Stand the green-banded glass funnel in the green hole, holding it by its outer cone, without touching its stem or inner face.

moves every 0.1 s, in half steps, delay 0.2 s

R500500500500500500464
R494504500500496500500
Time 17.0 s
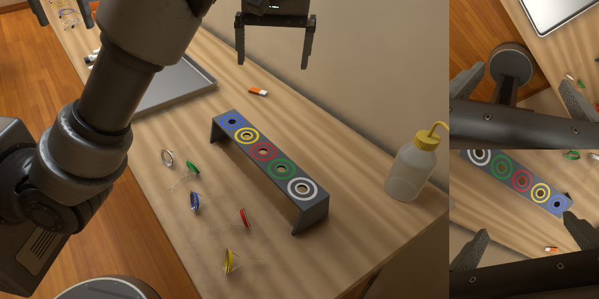C544 R518579390500600500403500523110e489515333 L404572432500600500597500477110e345511388

R485512500500488500500e495496489
R474518500500470500500e493494483
R468522500500452500500e496496480
R464526502500438500500
R464530502503432501500
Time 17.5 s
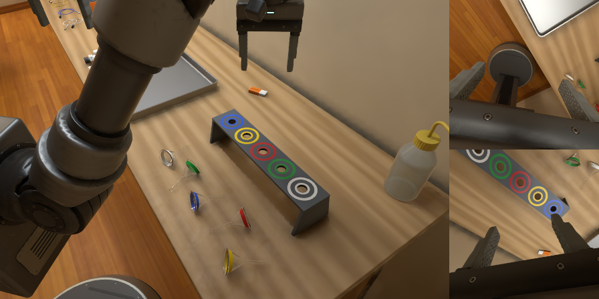C544 R514582390500600500400500505074e489515331 L404572432500600500597500477110e345511388

R462532503504430500500e522514474
R460532504505430502500e526518474
R460532502506430504500
R458534502509430507500
R456536503510432509500
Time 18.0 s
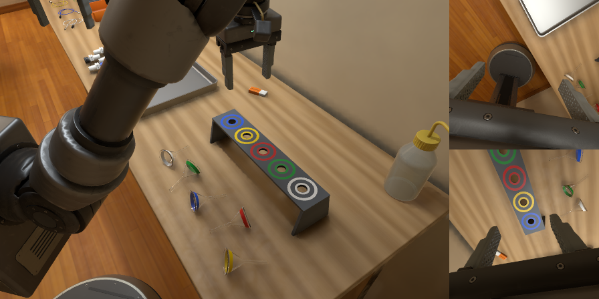C544 R505590391499600503415500448074e493518325 L404572432500600500597500477110e345511388

R455538501508432510500
R457538501506432510500
R455540501506430510500
R455540501505430511500
R456540499503432512500
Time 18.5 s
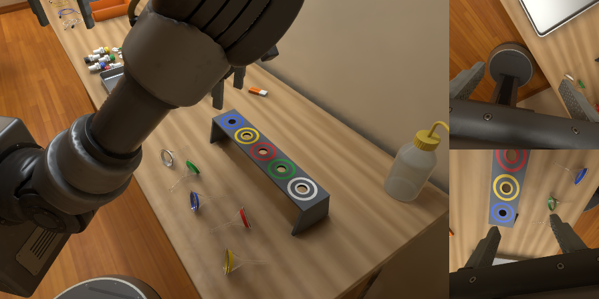C544 R494599391488599505459500409074e499523322 L404572432500600500597500477110e345511388

R459542495501432513500
R461544495501430513500
R463544494501432513500
R465544495498432512500
R469544493496432510500e503508553
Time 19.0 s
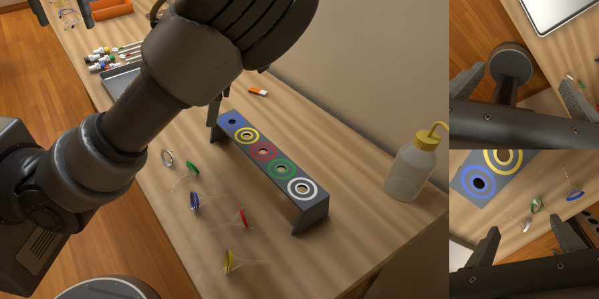C544 R484610390477597496517500401074e503526328 L404572432500600500597500477110e345511388

R473544492496430510500e510520561
R475546491494434511500e514526559
R478550490495444509500
R483548490496462506500
R488540492497482503500
